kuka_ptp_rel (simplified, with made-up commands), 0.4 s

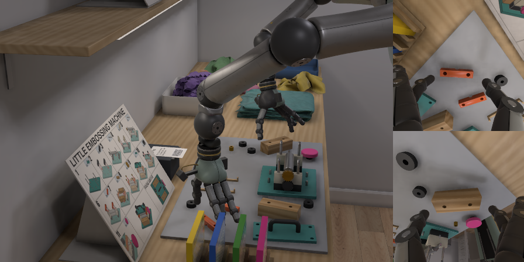R joints 89 49 -124 95 -55 17 -87, 444 -271 74, -23 25 -94, -74 -67 0, 118, tips 0 -69 145, 23 102 129, 0 67 147, -23 103 129. L joints 89 35 -125 78 -55 5 -92, 577 291 60, 1 0 -100, 68 -73 0, 94, tips 0 57 145, 23 -100 132, 0 -55 146, -23 -98 133. Torso joints 880. Base. Camera 337 1568 765, 19 -92 -35, -98 -21 -1

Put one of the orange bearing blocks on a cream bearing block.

R: PTP_REL {A1 -0.02, A2 -0.06, A3 0.00, A4 -0.10, A5 0.00, A6 0.05, A7 -0.02}
R: GRIP(118.1)
L: PTP_REL {A1 -0.95, A2 -0.69, A3 -0.33, A4 -1.42, A5 0.72, A6 0.42, A7 -1.14}
L: GRIP(94.1)
